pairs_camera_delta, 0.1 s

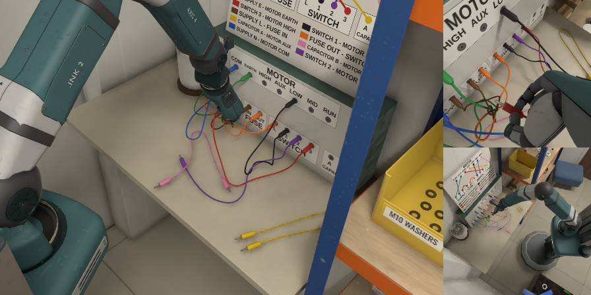R -6 -97 1188, -30 8 95, 66 74 15, 0, tips 18 36 106, 19 56 108, 6 45 63. Base. Camera 1717, 1 -72 -70

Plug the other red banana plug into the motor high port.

position x=+36 y=-21 z=+5 rotation rx=-1.2 ry=+7.1 rz=+14.4 thumb thumb_x=+3 thumb_y=+18 thumb_z=-10 index index_x=+4 index_y=-16 index_z=-10 middle middle_x=+0 middle_y=+0 middle_z=+0 | base forward=+0 left=+0 turn_left=+0.0
